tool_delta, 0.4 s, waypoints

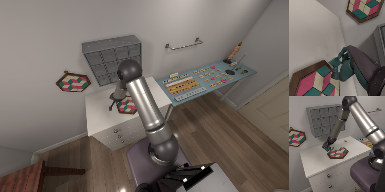R -259 745 547, 18 93 33, -87 0 49, 17, tips 17 24 107, 17 68 108, 6 44 66, -10 42 59, -22 40 53. Base. Camera 796, 0 78 63, 100 0 0

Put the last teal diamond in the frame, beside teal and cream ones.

R459356520504500508496t500502499i501496499m500500500r500500500l500500501 B500500500
